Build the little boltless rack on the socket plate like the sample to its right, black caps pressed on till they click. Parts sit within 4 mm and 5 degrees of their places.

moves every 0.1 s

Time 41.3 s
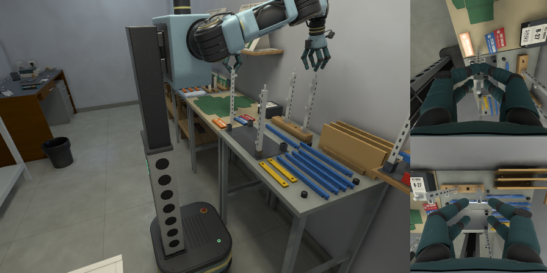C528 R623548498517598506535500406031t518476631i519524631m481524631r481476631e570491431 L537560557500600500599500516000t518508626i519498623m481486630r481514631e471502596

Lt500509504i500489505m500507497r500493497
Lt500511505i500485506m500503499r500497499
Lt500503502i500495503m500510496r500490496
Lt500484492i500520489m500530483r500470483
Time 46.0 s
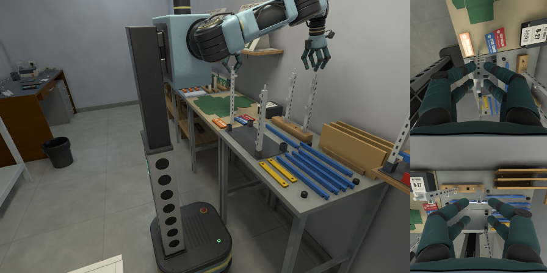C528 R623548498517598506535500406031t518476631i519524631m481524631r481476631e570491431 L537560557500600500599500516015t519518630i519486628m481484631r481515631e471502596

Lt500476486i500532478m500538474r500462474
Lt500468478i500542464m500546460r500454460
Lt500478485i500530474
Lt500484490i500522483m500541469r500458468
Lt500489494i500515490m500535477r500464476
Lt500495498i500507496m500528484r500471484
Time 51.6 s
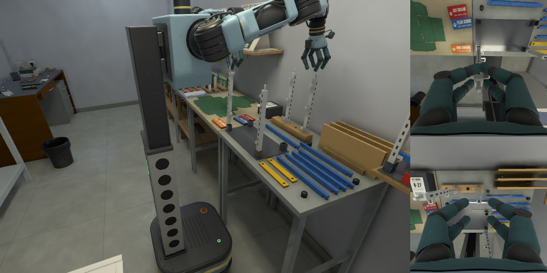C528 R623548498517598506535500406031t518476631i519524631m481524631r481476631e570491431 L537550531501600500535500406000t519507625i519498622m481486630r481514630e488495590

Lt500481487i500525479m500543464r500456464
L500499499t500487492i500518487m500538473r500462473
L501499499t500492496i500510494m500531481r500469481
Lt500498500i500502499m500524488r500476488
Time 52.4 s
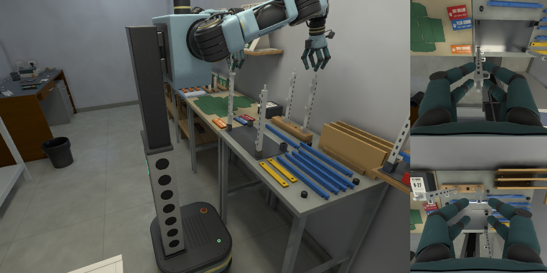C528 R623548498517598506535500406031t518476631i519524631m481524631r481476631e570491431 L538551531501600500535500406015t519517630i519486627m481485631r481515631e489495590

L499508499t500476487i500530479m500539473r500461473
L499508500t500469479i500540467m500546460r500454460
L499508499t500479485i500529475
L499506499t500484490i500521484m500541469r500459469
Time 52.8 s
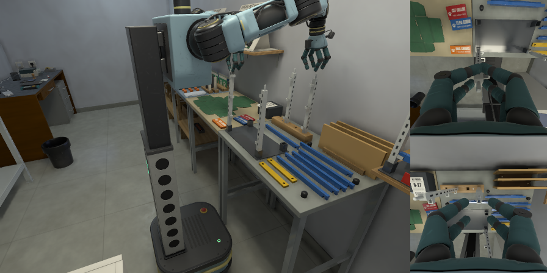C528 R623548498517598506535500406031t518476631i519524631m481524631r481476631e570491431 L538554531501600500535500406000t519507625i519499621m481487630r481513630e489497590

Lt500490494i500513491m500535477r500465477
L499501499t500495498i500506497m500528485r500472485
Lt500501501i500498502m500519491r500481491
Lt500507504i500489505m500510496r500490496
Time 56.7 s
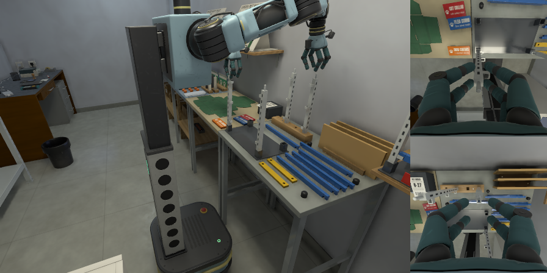C528 R623548498517598506535500406031t518476631i519524631m481524631r481476631e570491431 L535561531503600500535499406016t519518630i519486627m481485630r481515631e488500591

Lt500471482i500538472m500543467r500457467
Lt500471480i500539468m500546461r500454460
Lt500479485i500528475m500544462r500455462
Lt500489493i500515489m500534477r500466477
Lt500508503i500491504m500509495r500490495
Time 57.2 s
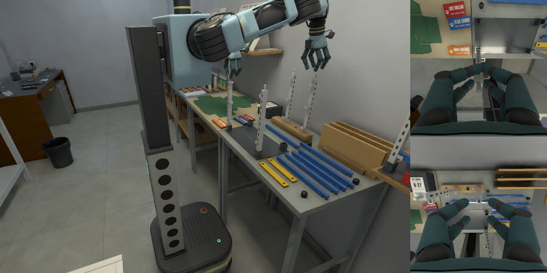C528 R623548498517598506535500406031t518476631i519524631m481524631r481476631e570491431 L535561531503600500535499406000t519507625i519499621m481487630r481514630e488500591

Lt500521506i500473509m500491501r500509501
Lt500521506i500472509m500489501r500511501
Lt500515503i500479506m500488501r500512501
Lt500504501i500491502m500493501r500507501
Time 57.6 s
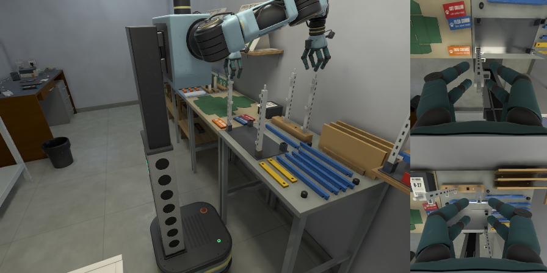C528 R623548498517598506535500406031t518476631i519524631m481524631r481476631e570491431 L535561531503600500535499406037t519528631i519475630m481478631r481522631e488500591

Li500498501m500498500r500502500
Lt500498500i500501500
Lt500498500i500502500m500501500
Lt500498500i500502500
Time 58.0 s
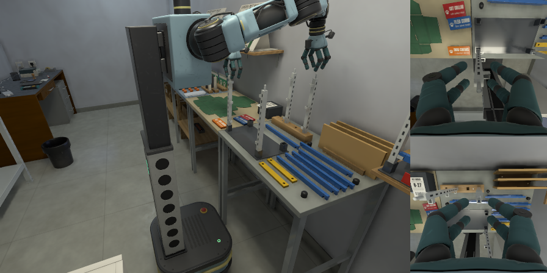C528 R623548498517598506535500406031t518476631i519524631m481524631r481476631e570491431 L535561531503600500535499406038t519527631i519473630m481475631r481525631e488500591

hold
L499497499t500499500
L499488499
L500479500
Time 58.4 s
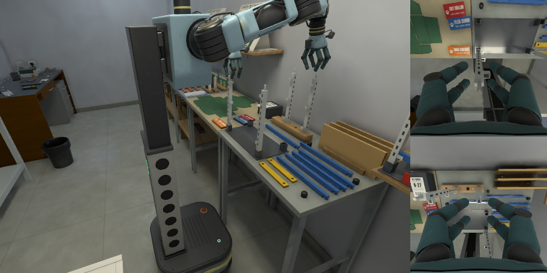C528 R623548498517598506535500406031t518476631i519524631m481524631r481476631e570491431 L535560531503600500535499406035t519526631i519475630m481476631r481525631e488500591

L506474502i500501500
L515478504500499500500t500499499
L526501509500498501500e512498495
L535525513t500499500i500501501
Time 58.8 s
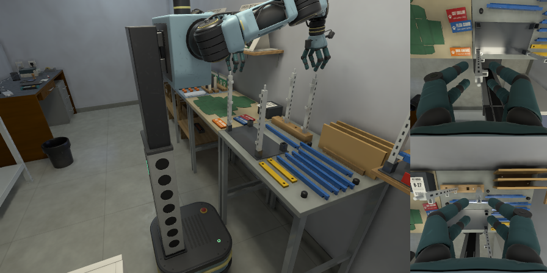C528 R623548498517598506535500406031t518476631i519524631m481524631r481476631e570491431 L540554532503600500536499407033t519525631i519475630m481476631r481525631e489498591

L539544516500497500500
L538553518501497500500
L532557521501497500500
L524560523501497500500
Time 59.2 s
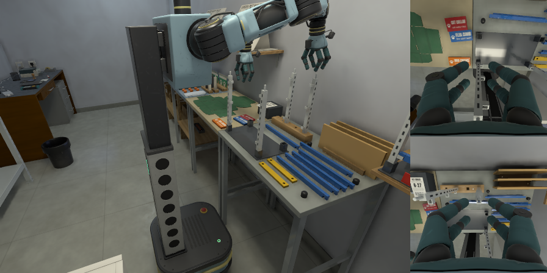C528 R623548498517598506535500406031t518476631i519524631m481524631r481476631e570491431 L553570538501600500539500408032t519524631i519476631m481476631r481525631e495503589

L515562525500497499500
L508564527500497499500e501524501
L502565529500497499500e499522501
L498565529e499524500
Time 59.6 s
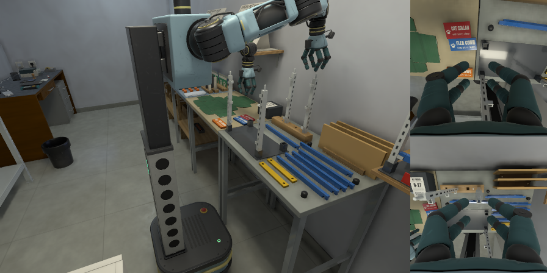C528 R623548498517598506535500406031t518476631i519524631m481524631r481476631e570491431 L557591547501600500542500409032t519524631i519476631m481476631r481525631e497512589

L495564529501497500500
L494564529
L494562528501497500500
L495558526
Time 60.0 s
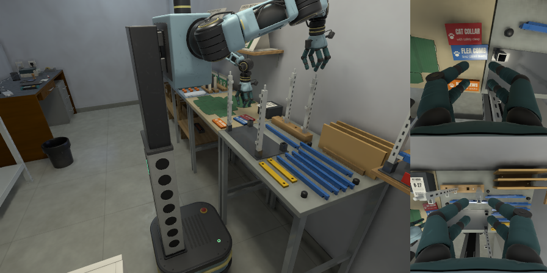C528 R623548498517598506535500406031t518476631i519524631m481524631r481476631e570490431 L556612557500600500545500411032t519524631i519476631m481476631r481525631e496520588

L495547522500498499500
L496535516
L497520509
hold
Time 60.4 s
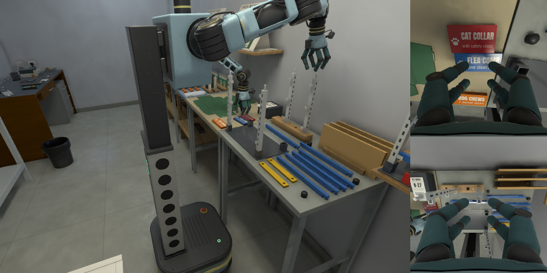C528 R623548498517598506535500406031t518476631i519524631m481524631r481476631e570490431 L555625563500600500546500411032t519524631i519476631m481476631r481525631e497526587

hold
hold
L499501499
L499508499
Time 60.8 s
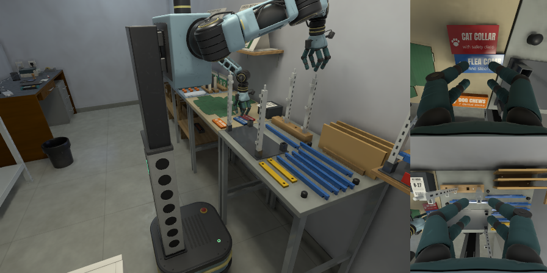C528 R623548498517598506535500406031t518476631i519524631m481524631r481476631e570490431 L555626564501600500546500411032t519524631i519476631m481476631r481525631e496527587

L500516498
L500521498
L500522498
L498518499
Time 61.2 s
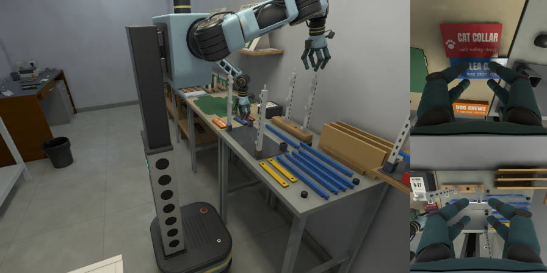C528 R623548498517598506535500406031t518476631i519524631m481524631r481476631e570490431 L555633563500600500546500411032t519524631i519476631m481476631r481525631e498530585

L496513499500501500500
L491507499501503500500
L486503500501505500500
L481502500500507500500
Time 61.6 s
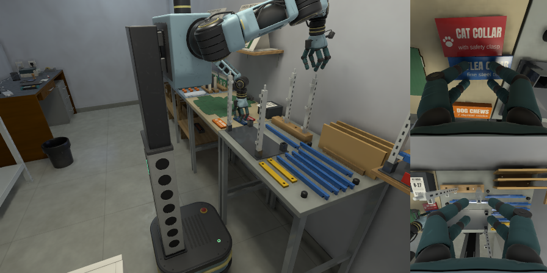C528 R623548498517598506535500406031t518476631i519524631m481524631r481476631e570490431 L553635563501600501543500410032t519524631i519476631m481476631r481524631e498531585

L479502500500508500500
L478502500500509501500e493495506
L478501500500509501500i500499500
L480501500500508501500
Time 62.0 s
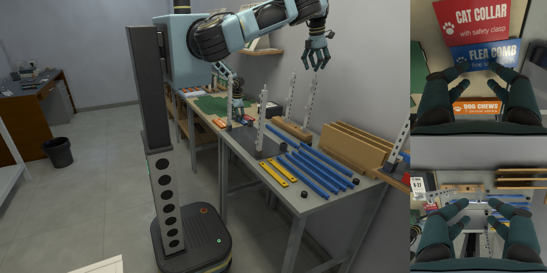C528 R623548498517598506535500406031t518476631i519524631m481524631r481476631e570491431 L547635564501600500534500406031t519524631i519477631m481476631r481524631e494529587

L482501500500507501500
L487501500i500498500
hold
hold
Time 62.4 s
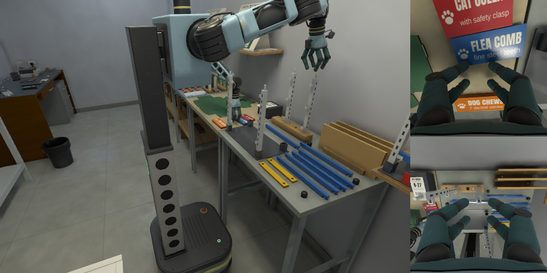C528 R623548498517598506535500406031t518476631i519524631m481524631r481476631e570491431 L543635564501600500529500404032t519524631i519476631m481476631r481524631e492529589

hold
hold
hold
L499491499t500506500i500492500m500494500r500506500
L499483499500502501500t500514500i500481500m500486500r500514500
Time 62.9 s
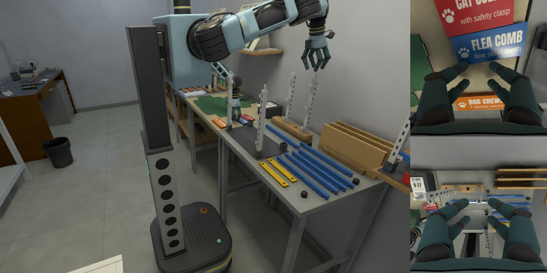C528 R623548498517598506535500406031t518476631i519524631m481524631r481476631e570491431 L543634564500600501529500404038t519527631i519473631m481474631r481527631e492528589

L504480497501509503500i500484500
L507484495502517505500i500491500
L510490493503523507500i500498500
L511495493503526508500
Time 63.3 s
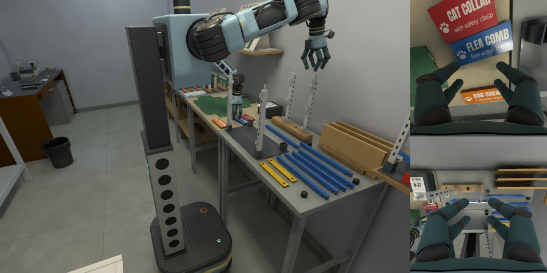C528 R623548498517598506535500406031t518476631i519524631m481524631r481476631e570491431 L545630563495600503510504401061t519538631i519461631m481462631r481538631e494526588

L512497493504526508500
L512498494504527508500
L511499493504527508500
L511499494503527508500
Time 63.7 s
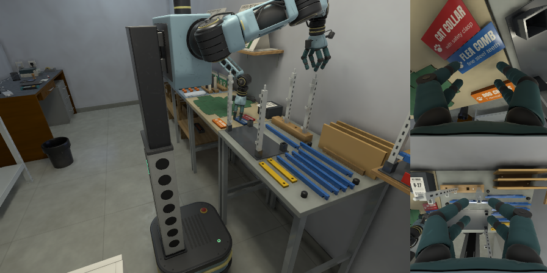C528 R623548498517598506535500406031t518476631i519524631m481524631r481476631e570491431 L549629561488599510478507403061t519538631i519461631m481462631r481538631e502527584

L511499493503527508500
L511499493503527508500
L510499493504527508500
L510499493504527508500
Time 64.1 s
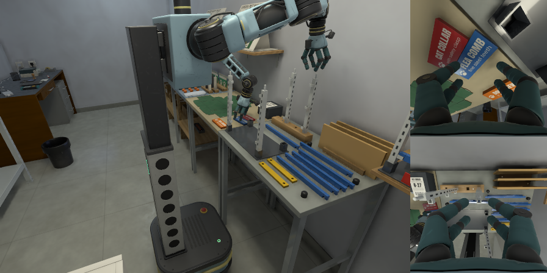C528 R623548498517598506535500406031t518476631i519524631m481524631r481476631e570491431 L552629559483597517452507413061t519538631i519461631m481462631r481538631e509528578

L510499493504527508500
L511499494504527508500
L511499493503527508500
L511500493503526507500
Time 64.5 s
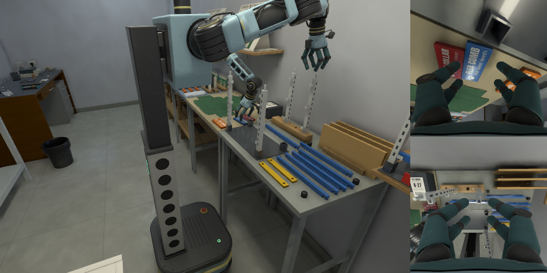C528 R623548498517598506535500406031t518476631i519524631m481524631r481476631e570491431 L557629557481594528424504435061t519538631i519461631m481462631r481538631e515529572

L509504494503523506500
L507508495503519505500
L504512496502513504500
L502515498
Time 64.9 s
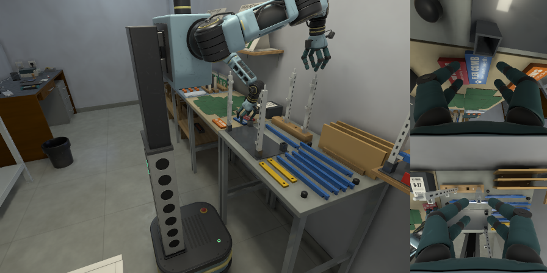C528 R623548498517598506535500406031t518476631i519524631m481524631r481476631e570490431 L559631556482592534413501451061t519538631i519461631m481462631r481538631e518531566

L500515499
L499513499
L499509500
hold
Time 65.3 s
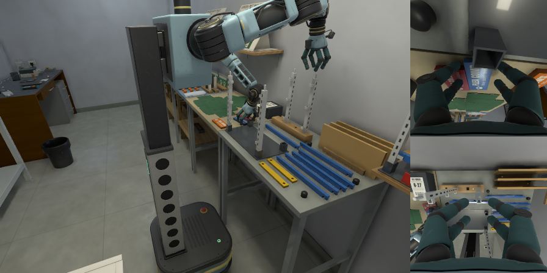C528 R623548498517598506535500406031t518476631i519524631m481524631r481476631e570491431 L559636556482592535412500453061t519538631i519461631m481462631r481538631e519534563

hold
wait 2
Lt500495500i500505500m500505500r500495500
hold
Li500505500m500505500r500495500
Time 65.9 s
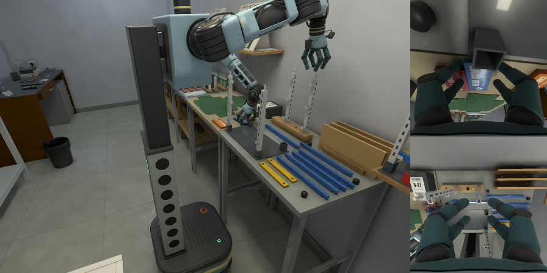C528 R623548498517598506535500406031t518476631i519524631m481524631r481476631e570491431 L559636556482592535412500453056t518536631i519464631m481465631r481535631e519534563

Lt500495500i500505500m500505500r500495500
Lt500495500i500505500m500505500r500495500
Lt500495500i500505500
Lt500498500i500503500m500503500r500497500
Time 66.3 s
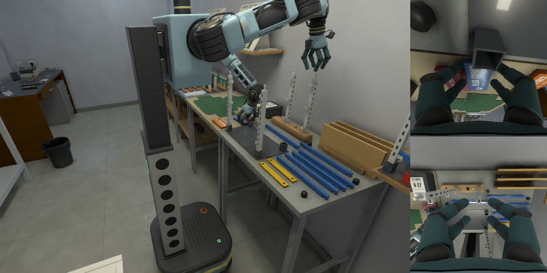C528 R623548498517598506535500406031t518476631i519524631m481524631r481476631e570491431 L559636556482592535412500453048t518532631i519468631m481470631r481530631e519534563

Lt500494499i500508499m500508499r500492499
Lt500493498i500511498m500510498r500490498
Li500510498m500508498
L496500499t500492499i500512498m500507499r500493499
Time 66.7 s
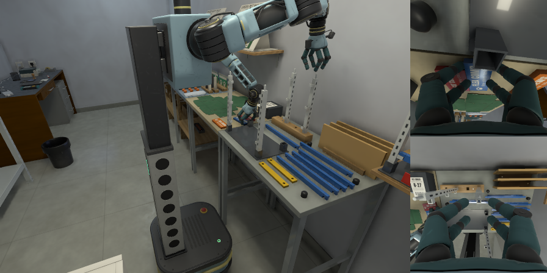C528 R623548498517598506535500406031t518476631i519524631m481524631r481476631e570491431 L560636556482592535412500453045t518531630i519469631m481479629r481521629e519534563

L491500497m500503499r500497499
L487500495t500494500i500510499m500501500r500499500
L484500495500501500500t500496500i500508499m500497501r500503501
L482501496500502500500t500497500i500507499m500496501r500505501
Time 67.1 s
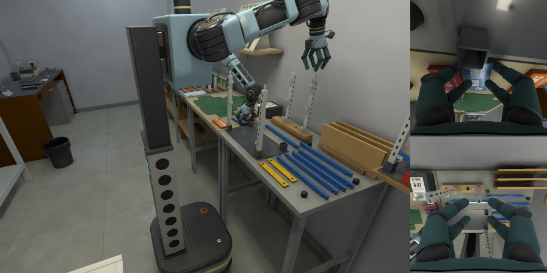C528 R623548498517598506535500406031t518476631i519524631m481524631r481476631e570491431 L556636555483592535411501454045t518530631i519468631m481480629r481520630e518534565

L481501498500505500500t500498500i500506499m500495501r500505501e493500510
L481501500500507500500i500505500m500496501r500504501e491501512
L481501503500508500500t500499500m500496501r500503501
L482501504500509500500i500505500r500503501
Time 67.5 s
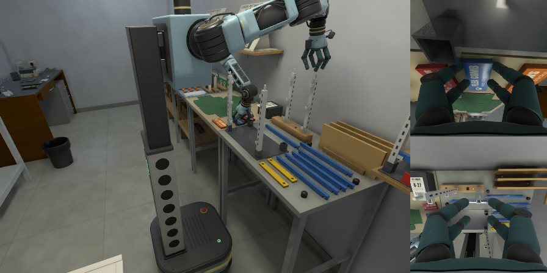C528 R623548498517598506535500406031t518476631i519524631m481524631r481476631e570491431 L551636554485592536409501460046t518530631i519467631m481476630r481524630e515533569

L483501504500508501500e491500510
L486501503501507501500i500505499e493501507
Le495503504
Lt501498500i500507499m500501500r500499500
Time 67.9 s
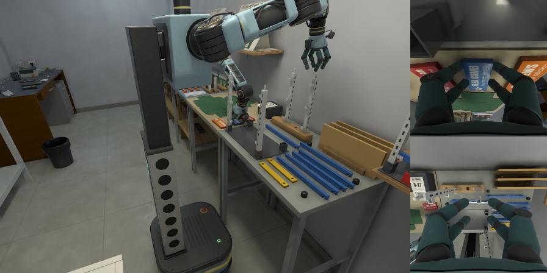C528 R623548498517598506535500406031t518476631i519524631m481524631r481476631e570491431 L547636556488592537405501467046t518530631i519467631m481474631r481526631e513532572

Li500508499m500502499r500498499
L498501500500500500500
Lt500498500i500507499m500501500
Lt500499500i500505499r500501500
Li500502500r500501500
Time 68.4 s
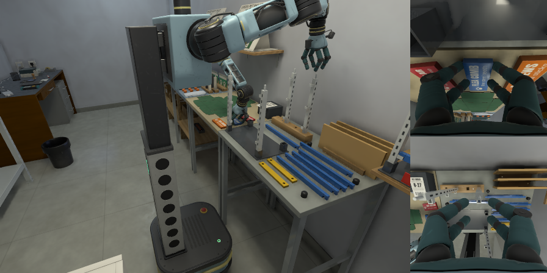C528 R623548498517598506535500406031t518476631i519524631m481524631r481476631e570491431 L547636556488592537405500467046t518530631i519467631m481476631r481525630e512533573

Lt500501500i500499500m500498500r500502500
Lt500504500i500497500m500496500r500504500
Lt500506500i500495500m500494500r500506500
Lt500507500i500494500m500491500r500509501
Lt500507500i500494500
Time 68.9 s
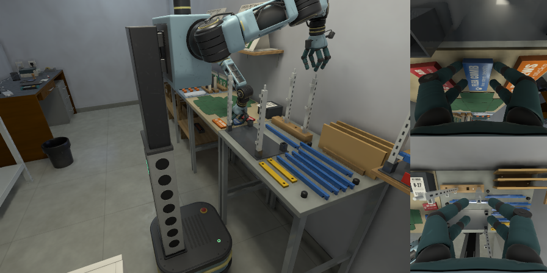C528 R623548498517598506535500406031t518476631i519524631m481524631r481476631e570491431 L546636556488592537405501467053t518534631i519464631m481470631r481530630e512533573

Li500494500
L499499500t500504500m500497500
L500490500t500503501
L502479500
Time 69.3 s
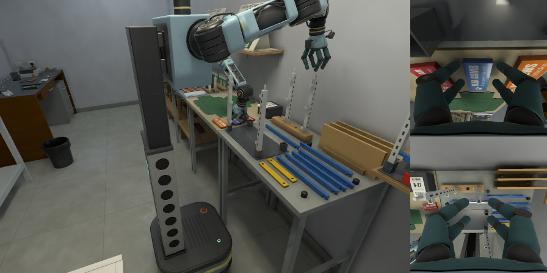C528 R623548498517598506535500406031t518476631i519524631m481524631r481476631e570491431 L546636556488592537405500468063t518539631i519459631m481465631r481535631e512532573

L507464498500496498500t500499500i500502500m500501500r500499499
L512453496499491497500t500494500i500508500m500507500r500493499
L521446492497483494500t500496500i500505500m500499501r500501500
L528442489496476491500m500501500r500499500
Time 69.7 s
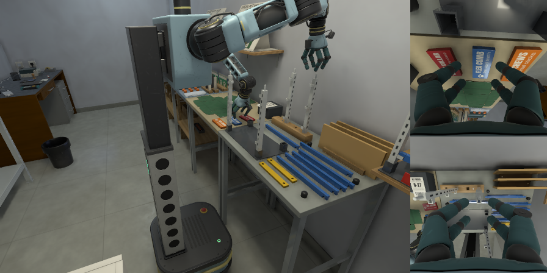C528 R623548498517598506535500406031t518476631i519524631m481524631r481476631e570491431 L550622555488593535409503460056t518536631i519464631m481468631r481532631e511525576

L533440487495471490500i500501500m500496500r500504500
L535439486495470489500
L535438485494469489500
L536438485494469488500
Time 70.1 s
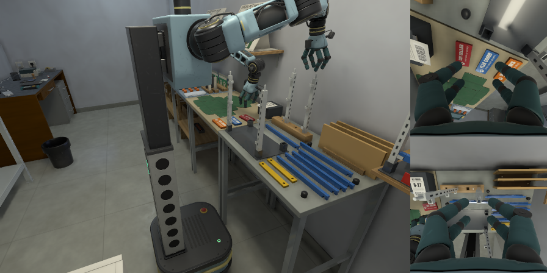C528 R623548498517598506535500406031t518476631i519524631m481524631r481476631e570491431 L562602550490596525428510431055t518536631i519464631m481465631r481535631e511517578

L536439484494469488500
L537440484495469488500
L539442483495469489500
L541444483495469489500
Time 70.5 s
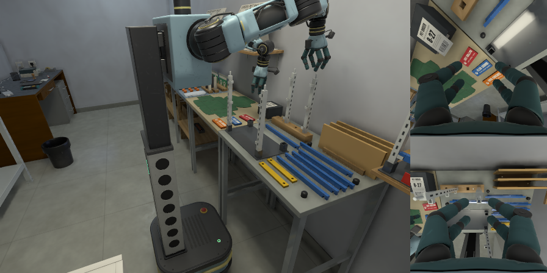C528 R623548498517598506535500406031t518476631i519524631m481524631r481476631e570491431 L573585545495598517454513412055t518536631i519464631m481465631r481535631e514511576

L543446482495469488500
L545448480494470488500
L547450480495470488500
L548453479495470488500
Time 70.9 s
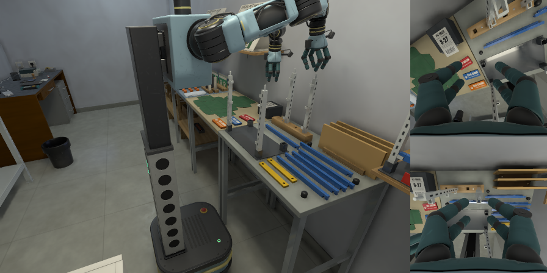C528 R623548498517598506535500406031t518476631i519524631m481524631r481476631e570491431 L590565539504599510494510401055t518536631i519464631m481465631r481535631e520505568

L548456479495471488500
L545459480495472488500
L537466483496477490500
L527474487497483492500
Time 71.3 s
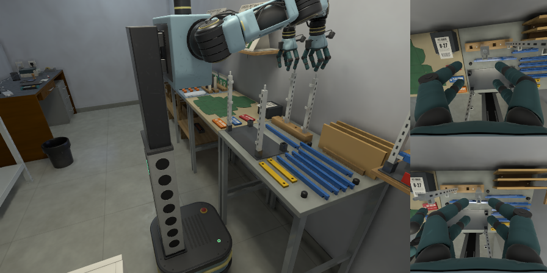C528 R623548498517598506535500406031t518476631i519524631m481524631r481476631e570491431 L606551532513599506527503404055t518536631i519464631m481465631r481535631e526501555

L516485493499490495500
hold
hold
hold
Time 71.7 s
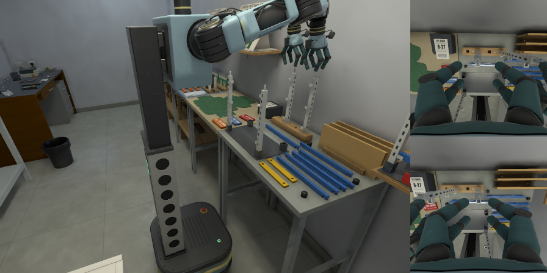C528 R623548498517598506535500406031t518476631i519524631m481524631r481476631e570491431 L610547530516598507536500407055t518536631i519464631m481465631r481535631e528500550

L498499500
hold
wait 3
L497500501
hold
